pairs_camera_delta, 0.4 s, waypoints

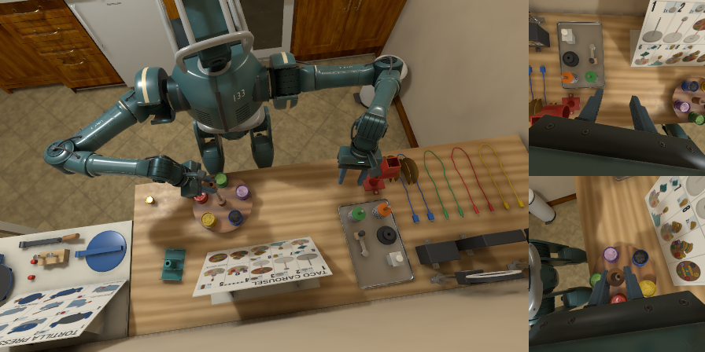R -180 36 925, 54 25 80, 11 92 -37, 25. L 265 14 824, -1 65 76, -100 -8 6, 48. Base. Camera 1920, -2 -36 -93

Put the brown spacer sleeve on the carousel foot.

R: position x=+1 y=+24 z=+64 rotation rx=+0.0 ry=-0.1 rz=-0.5 grip=-6 | L: position x=+0 y=+0 z=+0 | base forward=+0 left=+0 turn_left=+0.0
